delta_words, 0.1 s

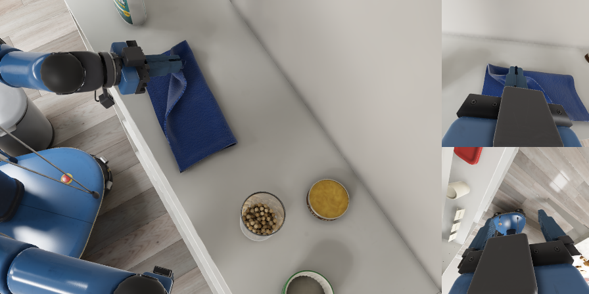R -95 859 11, 0 100 0, -25 0 -97, 94. L -77 788 481, 86 38 33, 36 0 -93, 4. Camera 2003, 2 93 35, 100 -3 0

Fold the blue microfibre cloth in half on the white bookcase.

R right 0 L left 24 down 7 away 3 tipaway 3 tipright 8 open 1
